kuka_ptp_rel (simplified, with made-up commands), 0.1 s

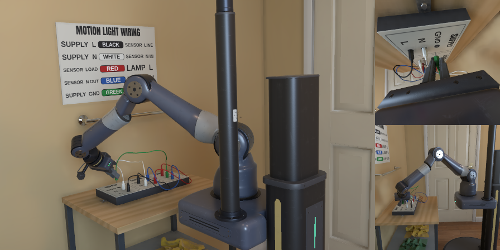R joints -30 66 58 -46 77 124, 610 135 95, 19 -70 -68, 97 26 0, 13. Torso joints 486. Base. Camera -751 886 516, 75 -64 -15, -65 -76 -4

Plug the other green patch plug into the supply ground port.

PTP_REL {A1 0.42, A2 0.72, A3 -0.38, A4 -0.24, A5 -0.48, A6 0.00}
GRIP(0.0)
